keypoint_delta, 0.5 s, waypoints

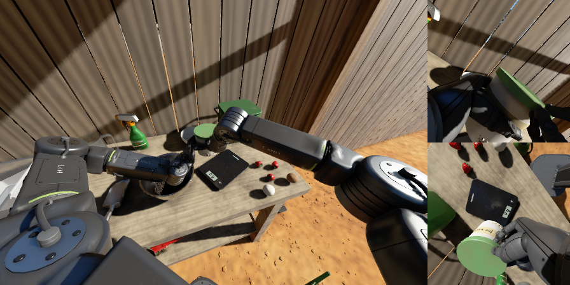R 1 348 434, -37 30 88, 6 95 -30, 5, tips 13 34 103, 18 52 106, 0 52 107, -10 51 102, -23 44 92. L -34 406 479, 83 12 54, 54 -1 -84, 81, tips 19 10 103, 19 -89 103, 5 -87 106, -9 -85 103, -24 -86 87. Camera 584, 0 65 76, 100 0 0

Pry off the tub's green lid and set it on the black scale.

R501490496500504498499494501t506533478i498473486m504484491r500497499l500500500 L500503500494500512503499494t486474501i500513503m500514501r501509501l500499500
